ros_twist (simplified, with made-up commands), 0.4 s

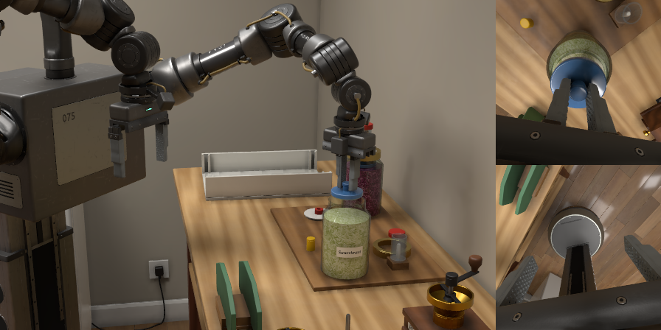R 371 -109 347, 0 0 -100, 0 -100 0, 110. L 603 310 227, 0 0 -100, 98 -19 0, 21. Base. Camera 1270 -1118 764, -52 80 -30, 84 55 0

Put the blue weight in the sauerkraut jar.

right_twist: {linear: {x: 0.000, y: 0.000, z: 0.000}, angular: {x: 0.00, y: 0.00, z: 0.00}}
right_gripper: {position: 0.110}
left_twist: {linear: {x: 0.001, y: -0.001, z: -0.014}, angular: {x: 0.00, y: 0.00, z: 0.00}}
left_gripper: {position: 0.015}
cmd_vel: {linear: {x: 0.000, y: 0.000}, angular: {z: 0.000}}
